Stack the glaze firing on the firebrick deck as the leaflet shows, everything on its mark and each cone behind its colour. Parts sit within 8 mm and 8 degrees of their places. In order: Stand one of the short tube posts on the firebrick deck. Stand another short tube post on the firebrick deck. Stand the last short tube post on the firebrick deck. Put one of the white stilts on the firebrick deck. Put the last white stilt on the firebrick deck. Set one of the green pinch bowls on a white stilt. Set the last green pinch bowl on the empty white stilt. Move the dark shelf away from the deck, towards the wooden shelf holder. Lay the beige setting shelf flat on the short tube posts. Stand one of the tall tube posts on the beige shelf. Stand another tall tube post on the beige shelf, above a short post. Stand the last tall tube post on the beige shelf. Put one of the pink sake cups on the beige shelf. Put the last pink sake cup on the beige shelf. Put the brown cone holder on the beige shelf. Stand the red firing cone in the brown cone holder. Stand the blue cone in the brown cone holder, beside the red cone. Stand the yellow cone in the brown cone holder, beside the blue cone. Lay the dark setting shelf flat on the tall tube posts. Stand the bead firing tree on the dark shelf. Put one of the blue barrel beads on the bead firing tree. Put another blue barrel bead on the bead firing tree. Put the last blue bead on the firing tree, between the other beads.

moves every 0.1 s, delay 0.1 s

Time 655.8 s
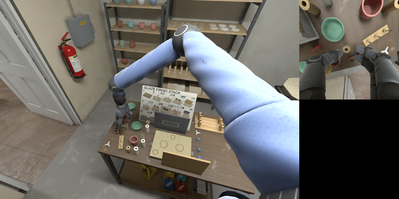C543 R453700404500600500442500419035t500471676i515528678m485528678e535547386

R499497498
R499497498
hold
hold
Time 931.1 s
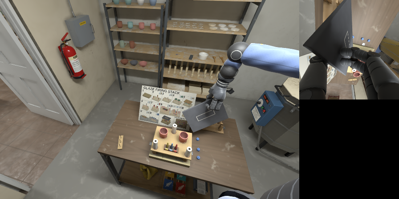C543 R589652393489599492493491401002t500463682i515487653m485487654e672553320

R481483516489510502500
R481482516489509502500e470468535
R481483513488509502500e472471532
R481481514487510503500e470475532
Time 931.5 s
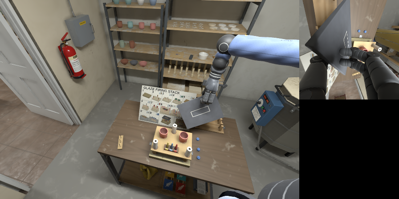C543 R582647399484596477480474405002t500461683i515485652m485485651e661544334

R481482513488510504500e469480530
R483485511488509504500e472485526
R483483512488509505500e471487526
R482483512489509505500e470486525
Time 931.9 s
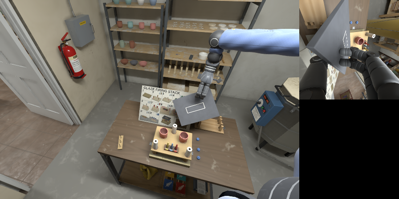C543 R574642405475589462469455416003t500459684i515485651m485485651e650536346

R482484511489509505500e471488523
R482484510488509506500e470489523
R483485507488509507500e472491521
R484486504488509508500e475493518
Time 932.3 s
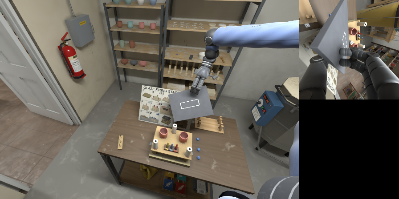C543 R566637409463579451463439430004t500458684i515485651m485485651e640530354

R485488498488508508500e478498516
R486490494488507508500e481501514
R487493489488506509500e484503512
R489497485487506510500e489506509
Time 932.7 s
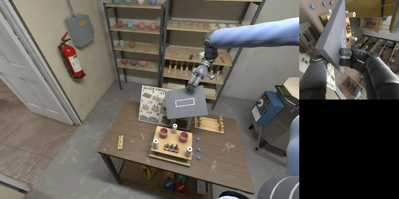C543 R560633409449565444463425445006t500457684i515485651m485485651e634528358

R490503480487506510500e495512505
R492507476487505510500e500520503
R493510473487505511500e505529500
R493512473487505511500e506531498
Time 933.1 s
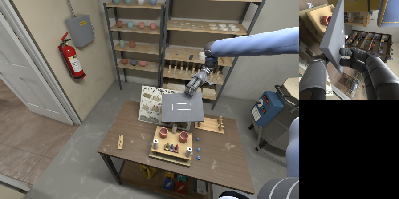C543 R556635401438547438471412462007t500455684i515485652m485485651e636533357

R492515472487505512500e508533497
R492515471487504512500e507536497
R492515470488504512500e509539494
R492517471488505512500e512540490
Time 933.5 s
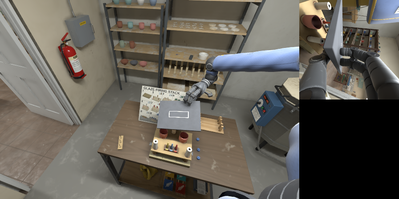C543 R552641391429527436483404479008t500454684i515485652m485485651e643548353

R492515472488505512500e512535488
R493516473489504512500i500498500m500498500e510533486
R493515475490504511500m500497500e512533485
R494515477490504510500i500496499m500495500e509535484
